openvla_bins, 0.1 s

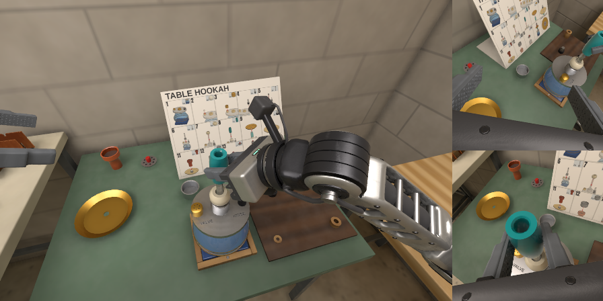R -14 30 383, -65 7 76, 62 -53 58, 34. L -290 -21 305, 58 2 81, 71 48 -51, 110. Base. Head 0 43. Camera 559, 0 -73 -68

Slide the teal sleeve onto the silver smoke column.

128 133 133 128 128 128 0 128 128 128 128 128 128 255 128 128 128 128 128
